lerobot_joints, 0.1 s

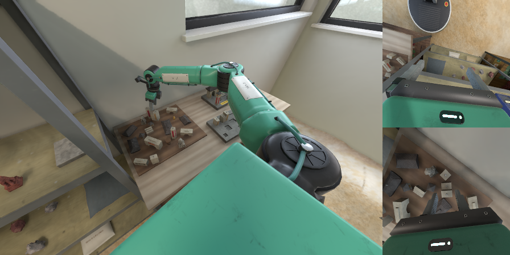R joints 86 41 -93 74 -90 70 -7, 744 -288 977, 18 14 -97, 63 -77 0, 44. L joints 128 70 -91 140 125 -102 73, 316 280 1222, 0 0 -100, 0 100 0, 110. Torso joints 690. Base. Head -41 48. Camera 115 -51 1479, 50 -44 -75, -66 -75 0
{"right_j1.pos": 85.8, "right_j2.pos": 41.3, "right_j3.pos": -93.2, "right_j4.pos": 73.8, "right_j5.pos": -90.0, "right_j6.pos": 70.2, "right_j7.pos": -7.1, "right_grip.pos": 40, "left_j1.pos": 128.1, "left_j2.pos": 70.1, "left_j3.pos": -91.4, "left_j4.pos": 139.8, "left_j5.pos": 125.2, "left_j6.pos": -101.6, "left_j7.pos": 73.4, "left_grip.pos": 100, "t1.pos": 690.4, "forward.pos": 0.0, "left.pos": 0.0, "turn_left.pos": 0.0, "pan.pos": -41.2, "tilt.pos": 48.1}

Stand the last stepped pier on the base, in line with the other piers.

{"right_j1.pos": 85.2, "right_j2.pos": 41.5, "right_j3.pos": -93.4, "right_j4.pos": 74.4, "right_j5.pos": -91.3, "right_j6.pos": 68.8, "right_j7.pos": -1.9, "right_grip.pos": 40, "left_j1.pos": 128.1, "left_j2.pos": 70.1, "left_j3.pos": -91.4, "left_j4.pos": 139.8, "left_j5.pos": 125.2, "left_j6.pos": -101.7, "left_j7.pos": 73.3, "left_grip.pos": 100, "t1.pos": 690.4, "forward.pos": 0.0, "left.pos": 0.0, "turn_left.pos": 0.0, "pan.pos": -41.1, "tilt.pos": 48.1}
